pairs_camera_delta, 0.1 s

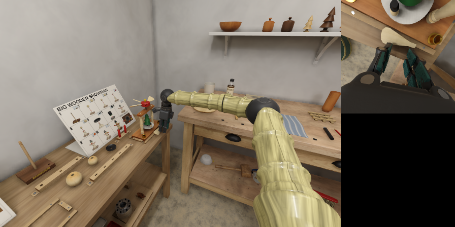R -45 94 1000, -12 84 53, 29 -48 83, 40. Base. Head -31 28. Camera 1412, 0 -88 -48

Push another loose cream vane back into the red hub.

position x=-3 y=+6 z=-6 rotation rx=+0.5 ry=+1.3 rz=+0.4 grip=+31 | base forward=+0 left=+0 turn_left=+0.0 | head pan=+0.1 tilt=+0.0
